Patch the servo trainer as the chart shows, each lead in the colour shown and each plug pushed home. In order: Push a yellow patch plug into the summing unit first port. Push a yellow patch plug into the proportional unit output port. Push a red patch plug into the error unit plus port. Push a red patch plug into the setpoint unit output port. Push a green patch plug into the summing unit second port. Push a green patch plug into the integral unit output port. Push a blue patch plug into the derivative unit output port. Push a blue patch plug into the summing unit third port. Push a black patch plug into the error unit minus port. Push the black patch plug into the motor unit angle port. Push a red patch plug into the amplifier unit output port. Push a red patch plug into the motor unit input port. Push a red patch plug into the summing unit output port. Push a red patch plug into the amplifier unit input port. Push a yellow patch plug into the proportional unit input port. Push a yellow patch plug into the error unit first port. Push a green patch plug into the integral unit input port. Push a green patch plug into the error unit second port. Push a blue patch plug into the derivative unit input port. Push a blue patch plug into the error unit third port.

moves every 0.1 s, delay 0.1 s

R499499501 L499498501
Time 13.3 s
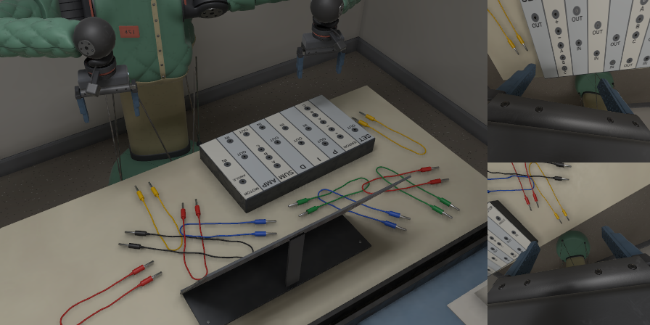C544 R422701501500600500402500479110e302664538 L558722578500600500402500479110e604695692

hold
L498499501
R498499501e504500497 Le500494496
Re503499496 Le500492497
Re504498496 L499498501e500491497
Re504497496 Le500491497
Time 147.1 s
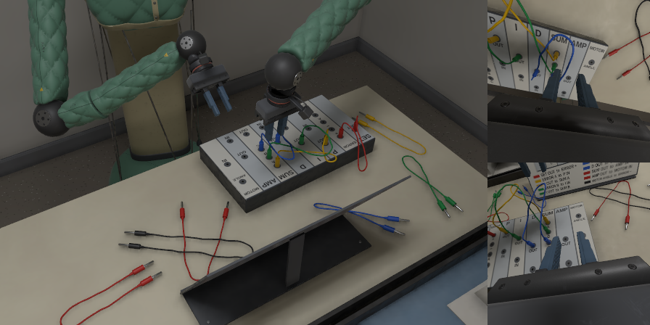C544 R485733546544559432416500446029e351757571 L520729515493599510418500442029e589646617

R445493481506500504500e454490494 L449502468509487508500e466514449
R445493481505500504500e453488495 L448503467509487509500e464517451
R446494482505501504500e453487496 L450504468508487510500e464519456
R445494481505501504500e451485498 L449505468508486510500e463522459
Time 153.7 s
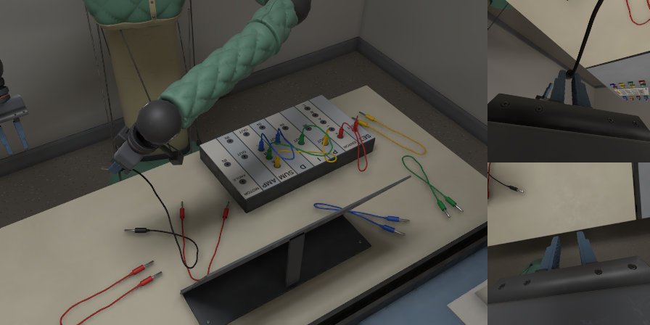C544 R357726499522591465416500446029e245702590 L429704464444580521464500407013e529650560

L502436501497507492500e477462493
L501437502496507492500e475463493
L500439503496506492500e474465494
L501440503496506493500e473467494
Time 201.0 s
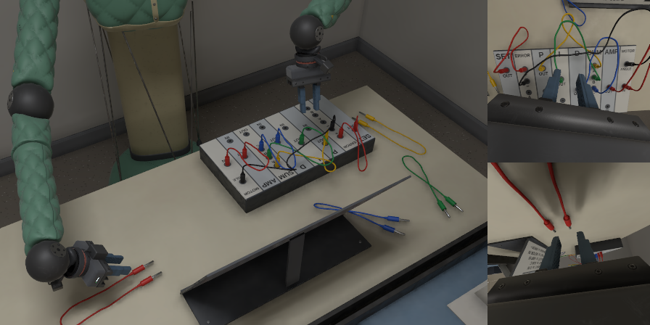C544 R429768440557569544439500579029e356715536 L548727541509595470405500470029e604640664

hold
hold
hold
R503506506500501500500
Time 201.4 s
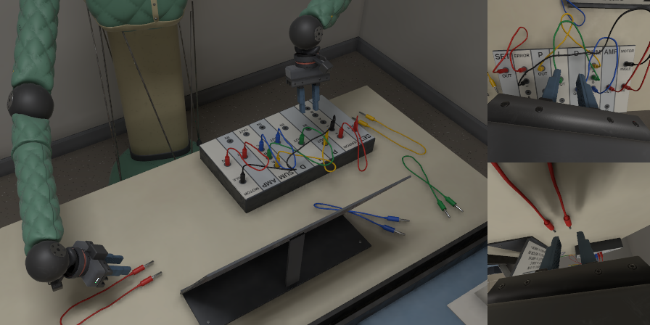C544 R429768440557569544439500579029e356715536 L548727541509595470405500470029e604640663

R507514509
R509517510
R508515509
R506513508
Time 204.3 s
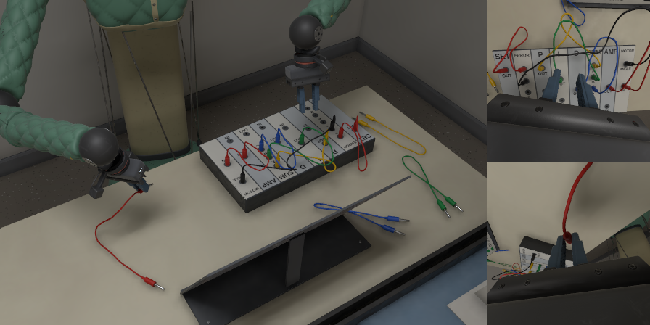C544 R437747489529592525408520533012e324731549 L548727541509595470405500470029e604640663

R526482549484480500500
R531484545484480499500
R534486544483480499500
R538487541483481498500
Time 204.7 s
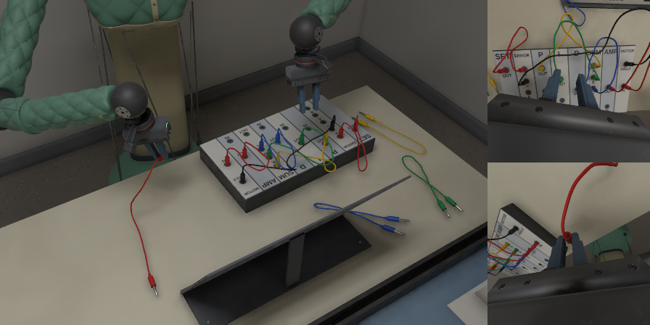C544 R449740510523597509403523498012e326730549 L548727541509595470405500470029e604640663

R541488538484482497500
R543490536484483497500
R544491536483483496500
R544492535483484496500e532494493
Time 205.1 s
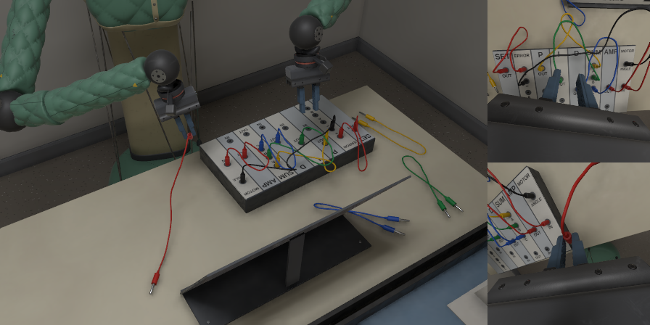C544 R467736527526596490409521466012e337729546 L548727541509595470405500470029e604640663

R544492535484485495500e533494494
R545493536484485494500
R544495537483485494500
R541500538483487494500e533507506
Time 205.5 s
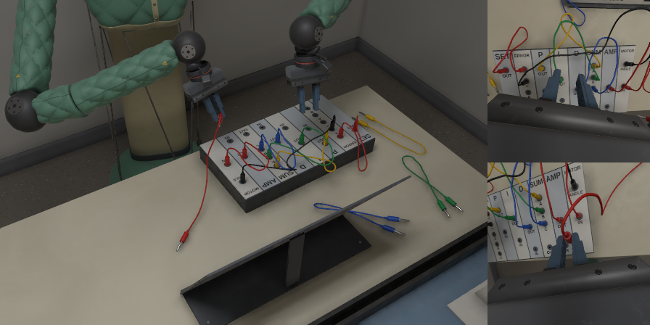C544 R488733542536589474421515441012e350727543 L548727541509595470405500470029e604640663

R537506539483488493500e528515512
R526519535484489493500e513518514
R513529528486491493500e498517513 L498498501
R502534516491495495500e489516512
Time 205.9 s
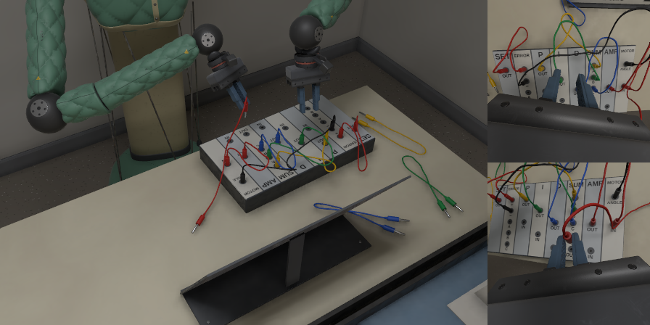C544 R504737558550577461435504425012e361732547 L548727541509595470405500470029e604640662

R496531506496497497500e488513510
R496525502e491510507
R498517501
R499508501
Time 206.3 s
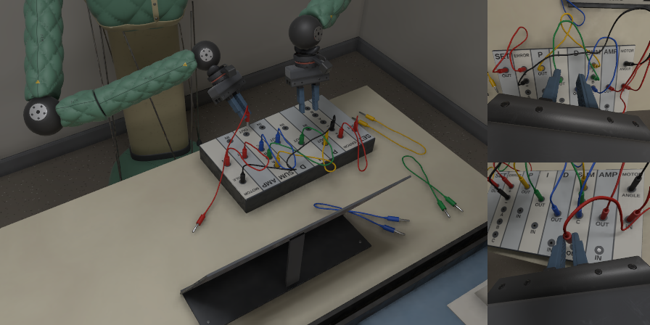C544 R504751562556571457439500421012e355738552 L547727541509595470405500470029e604640662

hold
hold
hold
hold
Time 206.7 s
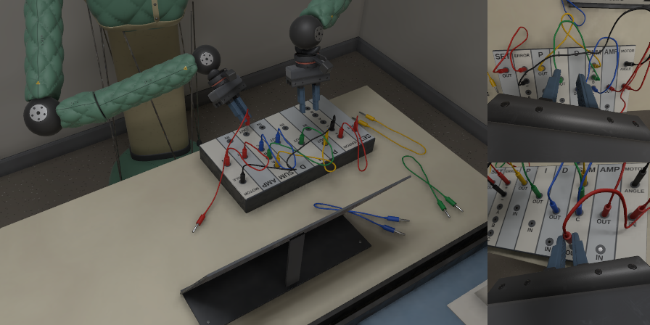C544 R504753562556571457439500421012e355739552 L548727541509595470405500470029e604640663

hold
R498499500
R497499500
hold
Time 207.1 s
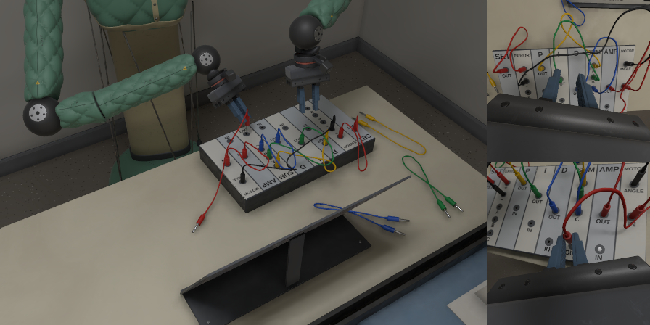C544 R504753562556571457439500421012e355739552 L548727541509595470405500470029e604640662

hold
hold
R499501502499500500500
R498504503
R498504502
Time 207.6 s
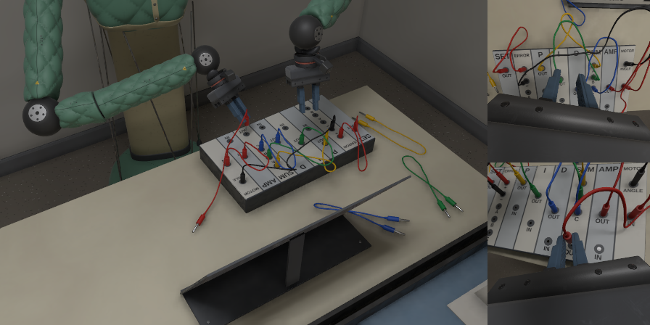C544 R504754562556571457439500421012e354739553 L548727541509595470405500470029e604640663

R499504501
R499505500
R499505500
R499503501
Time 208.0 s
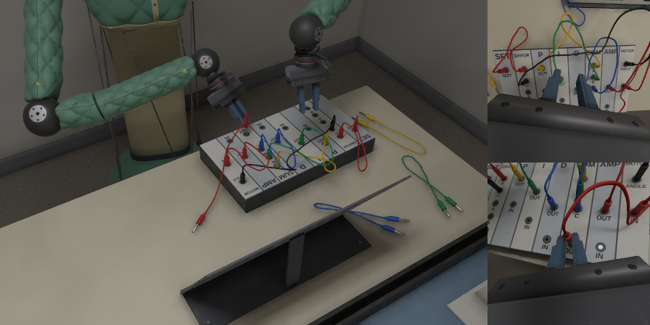C544 R504756563556571457439500421012e354741554 L548727541509595470405500470029e604640663

R499500501
hold
hold
R499504501
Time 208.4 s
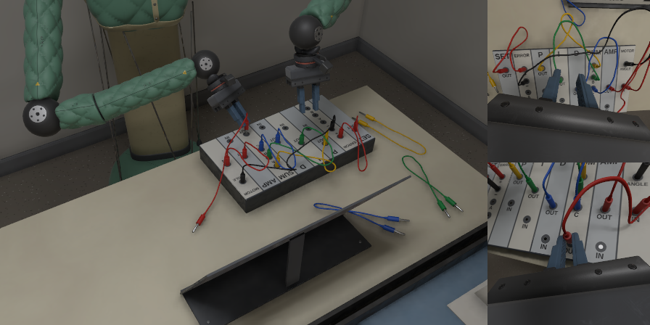C544 R504758562556571457439500421012e353741554 L548727541509595470405500470029e604640663

R499509501
R499510501e500501502
R499510500e500501501
R499510501500500500500e500502502
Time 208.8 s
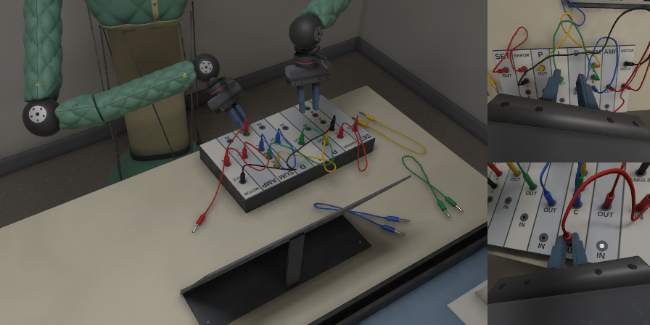C544 R504761562556570456439500421012e353742555 L548727541509595470405500470029e604640662

R499512501
R499512501
R499509501
R499506501
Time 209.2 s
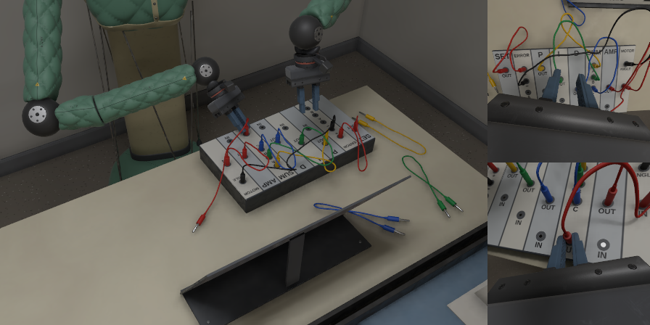C544 R504764562557570456439500421012e352743556 L548727541509595470405500470029e604640662

hold
R499502501
R499498501
hold
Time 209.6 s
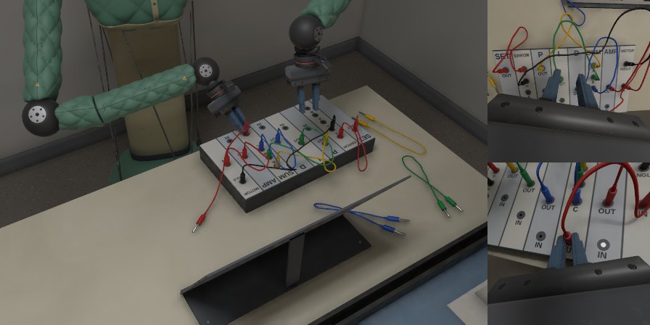C544 R504764562557570456439500421012e352743556 L548727541509595470405500470029e604640662

hold
hold
hold
R499497501500500500517
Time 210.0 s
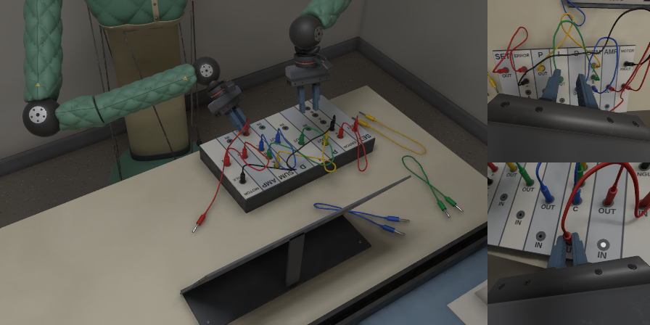C544 R504764562556571457439500421012e352743556 L548727541509595470405500470029e604640662

hold
hold
hold
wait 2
R493487505
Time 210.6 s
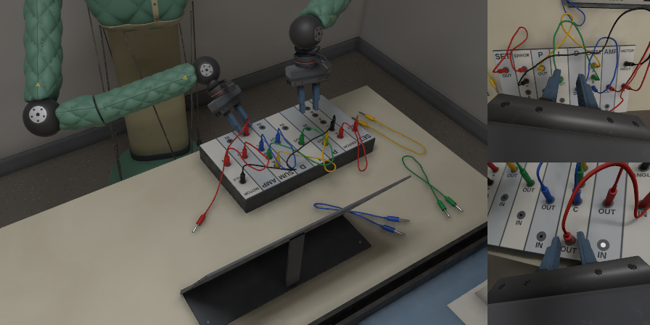C544 R504763562556571457439500421029e352743556 L548727541509595470405500470029e604640662

R488473509e498493493
R486461511500499500500e500487488
R485454510501497502500e502482484
R487452505504491507500e504469475
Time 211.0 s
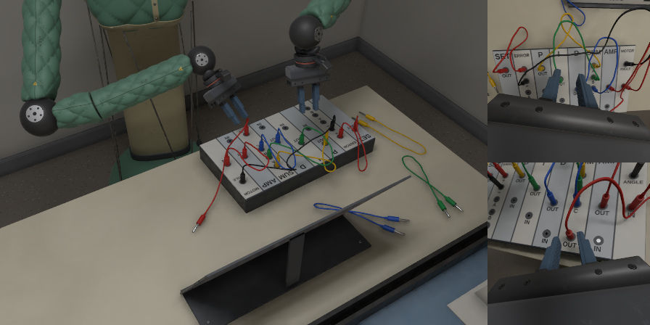C544 R500753566556571457440500420029e351740553 L548727541509595470405500470029e604640662

R489458498507484512500e503458469
R489466485508480514500
R488473472507479516500
R487482464506479516500
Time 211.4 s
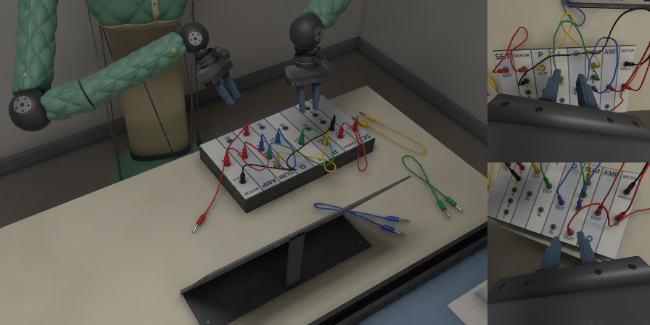C544 R495735564552582475457499410029e351724541 L548727541509595470405500470029e604640662

R487487460505479516500
R488492459504480517500
R489494460502480517500
R489497461500480516500
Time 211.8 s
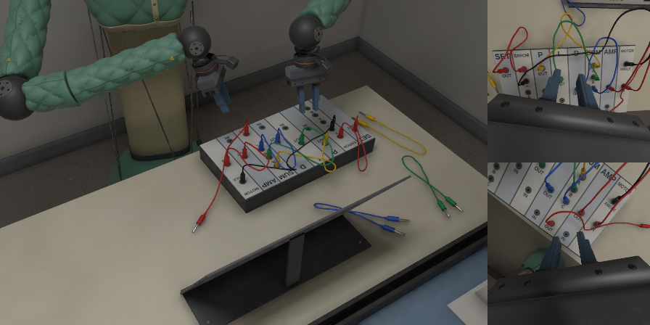C544 R490730547534594495488499401029e349705531 L548727541509595470405500470029e604640663

R489498460499480516500
R489500460498480517500
R488501460496480517500
R488504460495480516500
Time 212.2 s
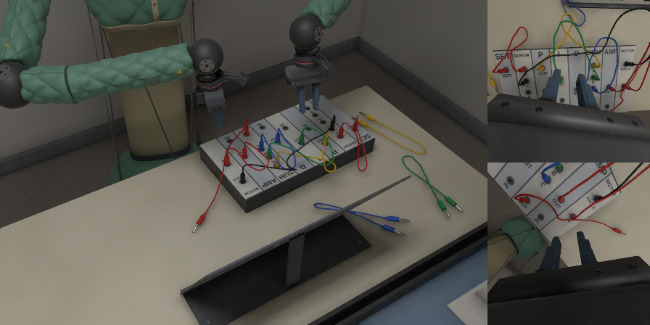C544 R485730529510600502520500402029e354691526 L548727541509595470405500470029e604640663

R489507460493480515500
R489512461492480515500
R489516463491480515500
R491523469489480514500
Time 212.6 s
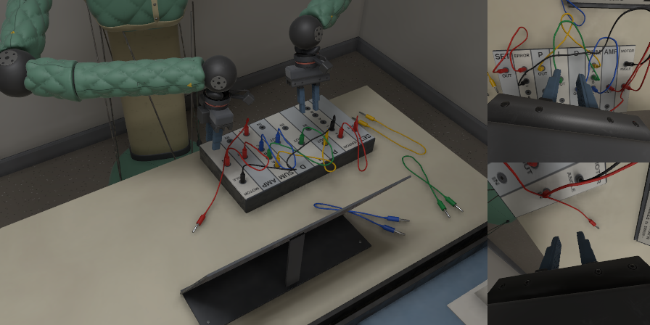C544 R481734511487599493549500413029e361680524 L548727541509595470405500470029e604640663

R492529474488480513500e521490500
R493535480487479512500
R494537485487480510500
R495539488486480509500
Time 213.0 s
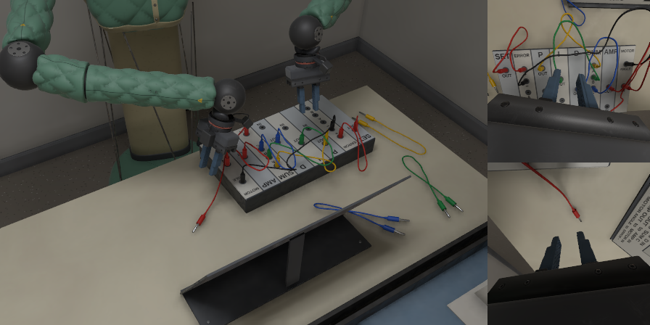C544 R478745500473593474570500429029e367675523 L548727541509595470405500470029e604641663

R496537489487482508500
R496533491491487505500
R496526493495493502500
R497514497e509507503
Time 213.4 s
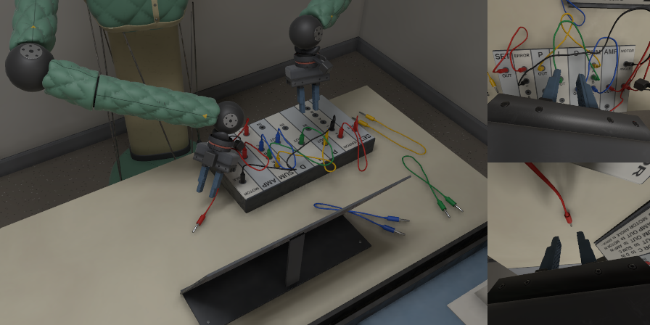C544 R476764493472581449588500452029e371677524 L548727541509595470405500470029e604640663

hold
R499498501
hold
R499500500
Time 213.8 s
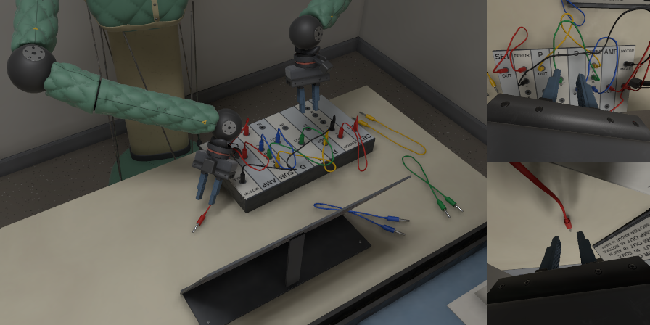C544 R475768492473580447589499454029e371678524 L548727541509595470405500470029e604640663

R496509495505500498500
R493518489509500496500
R492521488508500495500
R494519491505500497500
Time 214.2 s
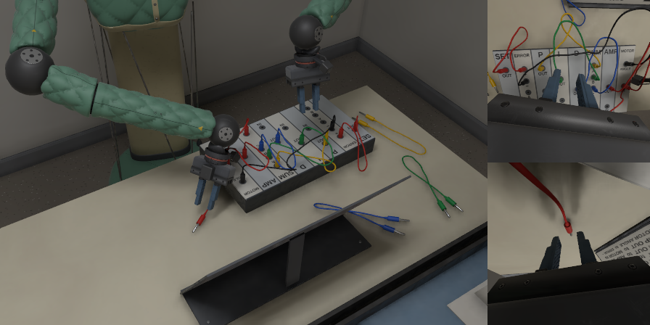C544 R474772489475584452589500454029e369681525 L548727541509595470405500470029e604640663

R496514495503500498500
R498509497
R499503499
hold
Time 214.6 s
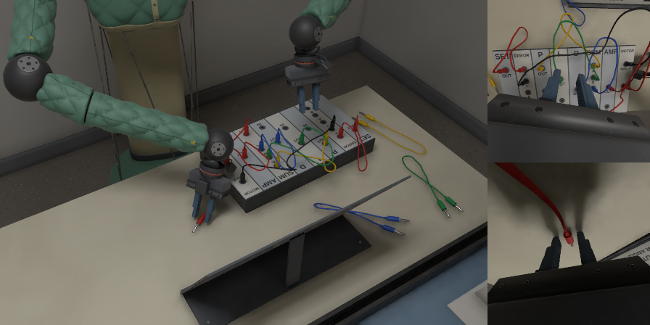C544 R473779486478588457589500454029e367686525 L548727541509595470405500470029e604640663

hold
R498498501500500500471
hold
hold
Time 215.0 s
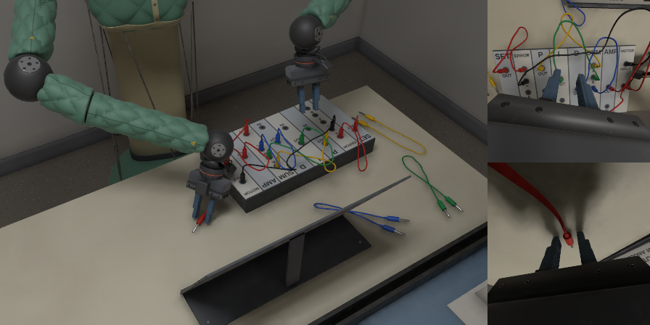C544 R472780486478587457589500454024e366686525 L548727541509595470405500470029e604640663

hold
hold
hold
R499486502
R498473503
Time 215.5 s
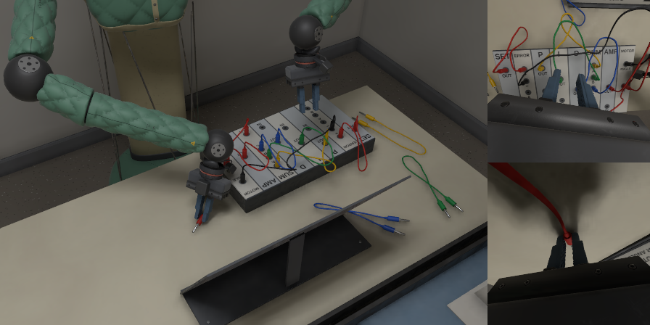C544 R472780486478587457589500454013e366686525 L548727541509595470405500470029e604640663

R497462506504505498500e499485496
R496457511508511496500
R496456515511516493500
R496459517513519490500
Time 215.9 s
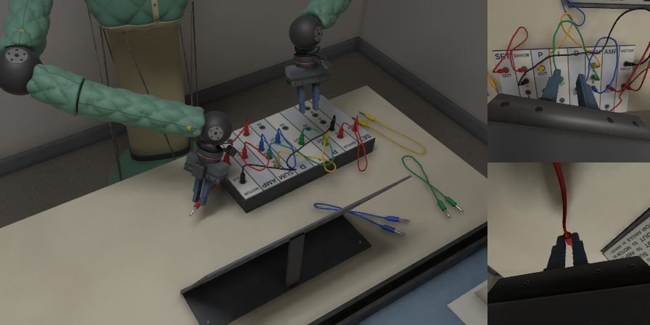C544 R472763490478591466583499445013e363679523 L548727541509595470405500470029e604640663

R495461518513521489500
R495463521513521488500
R496464524512521486500e480506501
R498467527511521486500
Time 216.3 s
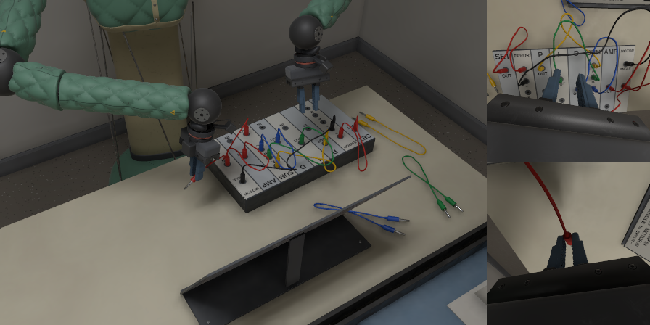C544 R470748497486598487565499424013e353680523 L548727541509595470405500470029e604640663

R502469531510521485500
R506473533509521484500
R510478534507520484500
R513482537506521483500
